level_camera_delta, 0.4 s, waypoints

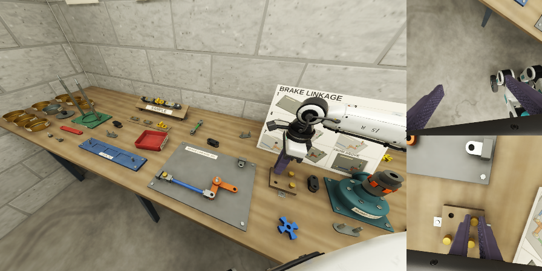R 294 445 321, 0 100 0, 39 0 92, 16. L -443 207 62, 0 100 0, 96 0 29, 128. Base. Camera 1264, 0 65 76, 100 0 0

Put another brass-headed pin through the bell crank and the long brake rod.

R494464497500500500484 B500500500
